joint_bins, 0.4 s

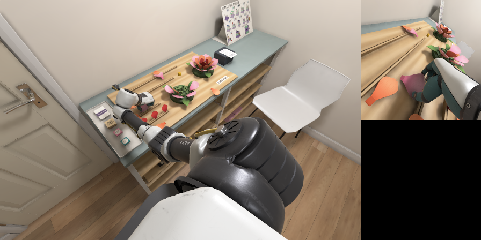R joints 34 8 50 -36 -76 97, 562 -425 35, 17 -8 -98, -3 -100 8, 31, tips 15 9 124, 15 66 126, 6 44 74, -10 40 66, -21 39 59. Torso joints 446. Base. Head -53 53. Camera 37 -63 691, 36 -48 -80, -80 -60 0

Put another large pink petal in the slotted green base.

128 128 128 128 128 128 24 129 142 127 130 117 125 128 128 126 128 128 126 129 128 127 128 128 128 128 128 128
